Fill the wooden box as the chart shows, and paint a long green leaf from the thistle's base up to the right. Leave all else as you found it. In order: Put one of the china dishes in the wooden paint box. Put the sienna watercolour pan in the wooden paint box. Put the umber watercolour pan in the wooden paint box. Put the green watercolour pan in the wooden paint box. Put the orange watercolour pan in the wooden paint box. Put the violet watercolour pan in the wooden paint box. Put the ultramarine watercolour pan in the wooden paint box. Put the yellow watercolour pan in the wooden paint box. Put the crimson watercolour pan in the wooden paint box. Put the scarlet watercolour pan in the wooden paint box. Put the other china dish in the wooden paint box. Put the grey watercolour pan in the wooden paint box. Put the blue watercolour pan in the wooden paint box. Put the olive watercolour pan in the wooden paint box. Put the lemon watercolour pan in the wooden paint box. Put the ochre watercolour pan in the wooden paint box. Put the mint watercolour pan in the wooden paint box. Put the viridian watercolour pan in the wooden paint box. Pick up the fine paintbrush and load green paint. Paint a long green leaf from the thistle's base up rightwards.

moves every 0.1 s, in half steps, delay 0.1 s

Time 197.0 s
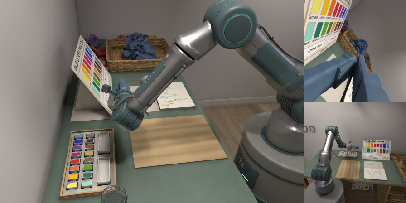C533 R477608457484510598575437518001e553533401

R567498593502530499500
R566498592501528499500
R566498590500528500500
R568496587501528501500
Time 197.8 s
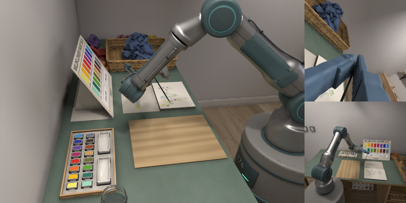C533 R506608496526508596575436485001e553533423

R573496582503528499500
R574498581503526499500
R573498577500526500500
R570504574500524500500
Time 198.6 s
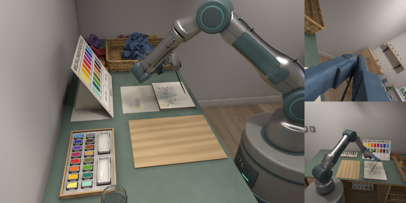C533 R534613528558507581565436459001e556539447

R511518506
hold
hold
hold
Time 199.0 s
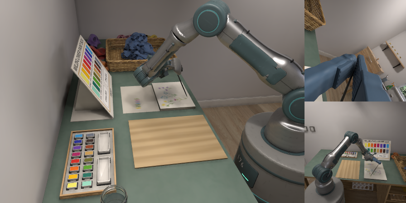C533 R536618531558507581565436459001e555542450

hold
hold
R503498496
R503498494
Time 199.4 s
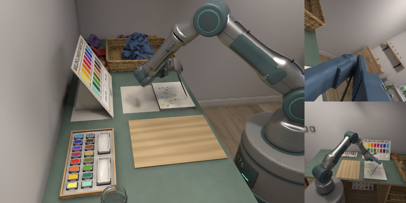C533 R536618531558507581565436459001e555542450

hold
hold
R502496498
hold
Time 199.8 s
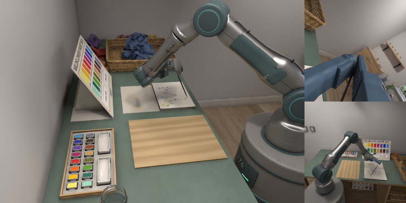C533 R536618530558507581565436459001e555542450

R502498500
R499500506
R496502512
R494504509
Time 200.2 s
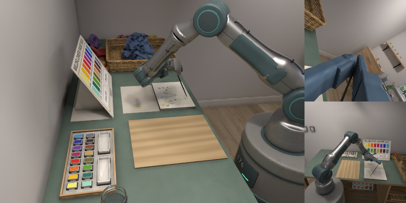C533 R536618531558507581565436459001e555542450

R495506505
R495506503
R498504502
hold
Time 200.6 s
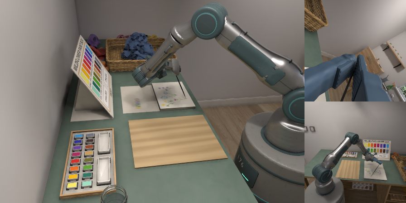C533 R534620533559507581565436459001e554545451

R502498498
hold
hold
R502500498
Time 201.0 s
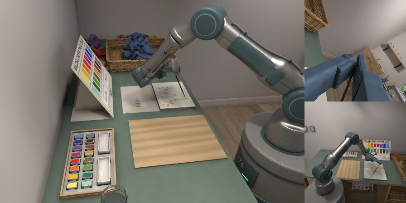C533 R534620533558507581565436459001e554545451

hold
R502500498
hold
hold
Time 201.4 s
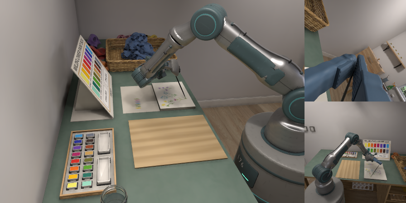C533 R534621533558507581565436459001e554546451

R500500500
R495502503
R493502505
R491500507
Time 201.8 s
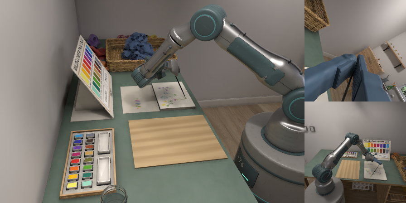C533 R533621534559507581564435459001e553547452

R491496507
R493496507
R493496507502498502500
R493498507
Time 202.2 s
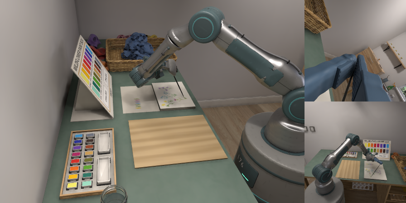C533 R531621535559507581564436459001e552548452

R493498507
R493498507
R493496507
R493496507
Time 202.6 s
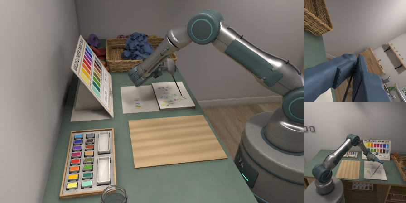C533 R529622537558507581565436459001e552550453

R495496507
R495498507
R494498509
R494496509
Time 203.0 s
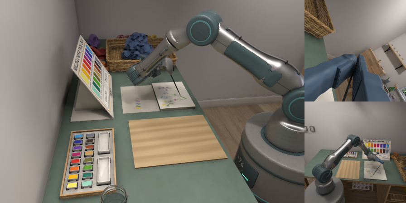C533 R527621539558507581565436459001e551552454

R494496509
R493494507
R493496507
R494496509
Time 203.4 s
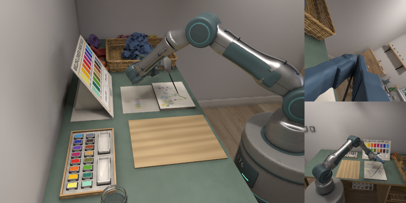C533 R525621541558507581565436459001e551554455

R494492509
R492488509
R493474507
R493462507
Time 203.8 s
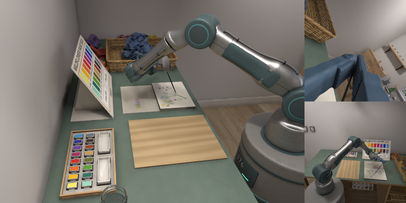C533 R523620544558507581565436459001e550555456

R495456505
R495460503
R498472500
hold
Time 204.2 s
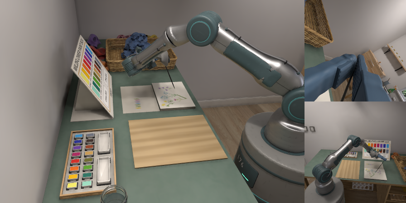C533 R521613545558507581565436459001e552552455

hold
hold
R495494479500496500500
R487490455502492502500
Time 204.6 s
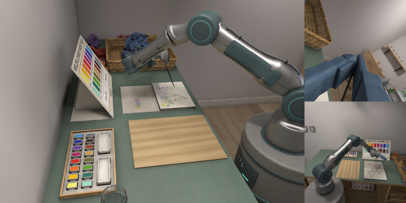C533 R521612545558507581565436459001e552551455

R477482425501488506500
R470478406500484508500
R467478397500482508500
R468478395500484508500
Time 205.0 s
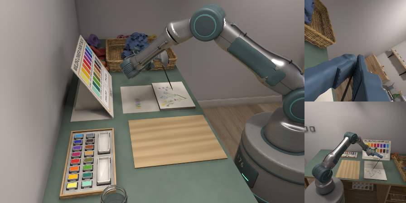C533 R516609531550508586571439465001e552543445

R466478395500484508500
R466480396500482508500
R468480396500482508500
R469478394499482508500
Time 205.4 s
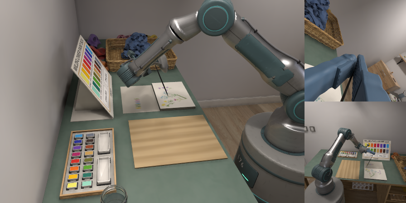C533 R508605509537510593579443475001e554535431

R468478395499480508500
R468478395499480508500
R470478393499482508500
R468478393498482508500
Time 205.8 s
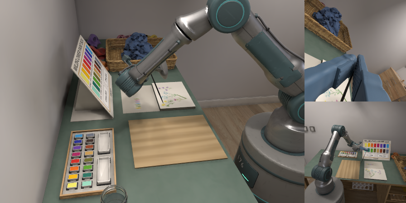C533 R501601486521513597585448488001e557528417

R469480394498480508500
R469478394500480509500
R470478392500480509500
R470480392498478508500
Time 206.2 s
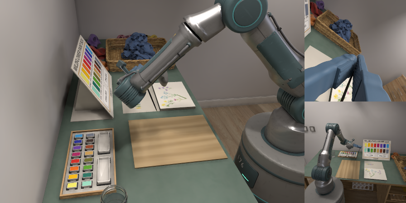C533 R493597463506514599589454501001e561525405

R471480393498478508500
R471478393499478509500
R470478395499480509500
R470480394497478508500
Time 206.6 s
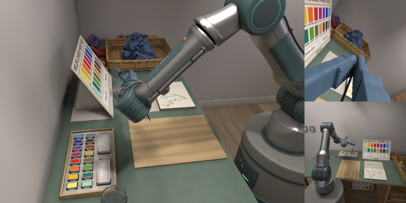C533 R486593439489515598590459516001e565522394

R470480394497478508500
R471478392499478507500
R470478393499478507500
R470480393498476509500
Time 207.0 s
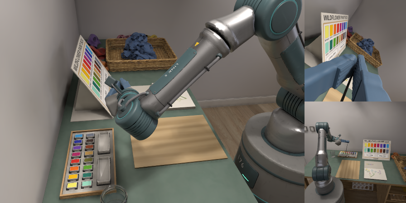C533 R479589416473515595588465531001e568523384

R470480395497476509500
R470480394497476508500
R472480394497476508500
R472480396497478508500
